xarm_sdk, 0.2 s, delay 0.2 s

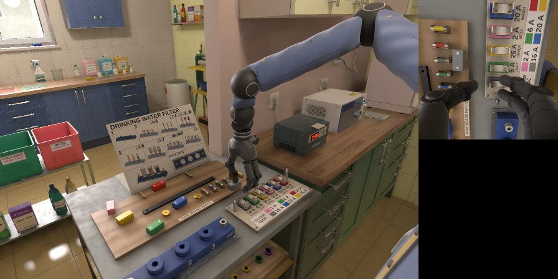R 664 -215 82, 0 0 -100, -100 -3 0, 39, tips 0 -31 177, 15 30 178, -15 30 178. Base. Camera 107 310 596, 75 -52 -41, -59 -81 -4
arm.set_servo_cartesian([663.8, -214.6, 81.6, 179.8, -0.2, -88.2])
arm.set_gripper_position(217)
arm.move_thumb(0.0, -31.0, 176.7)
arm.move_index(15.2, 30.4, 178.3)
arm.move_middle(-15.2, 30.3, 178.1)
base.move(0.0, 0.0, 0.0)

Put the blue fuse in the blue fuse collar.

arm.set_servo_cartesian([730.2, -146.6, 82.1, 179.8, -0.2, -90.0])
arm.set_gripper_position(169)
arm.move_thumb(0.0, -27.7, 176.4)
arm.move_index(15.2, 27.2, 178.0)
arm.move_middle(-15.2, 27.3, 178.0)
base.move(0.0, -0.1, 0.0)
